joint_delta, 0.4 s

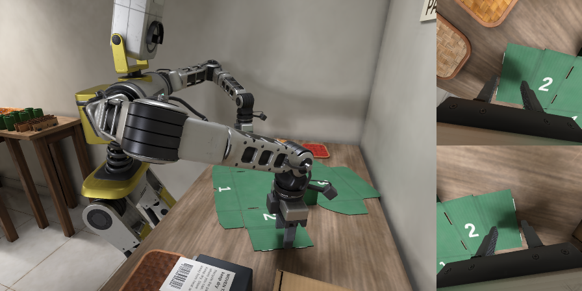R joints 105 53 -124 91 103 -66 24, 470 -303 34, -1 7 -100, 14 -99 -7, 50. L joints 102 53 -118 114 90 -66 68, 397 209 35, 1 -7 -100, 14 -99 7, 50. Torso joints 359. Base. Camera 351 -780 465, -7 92 -38, 100 6 -3

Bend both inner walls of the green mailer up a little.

R445503536493468509508500 L469487491486475526507500 T502 B500500500
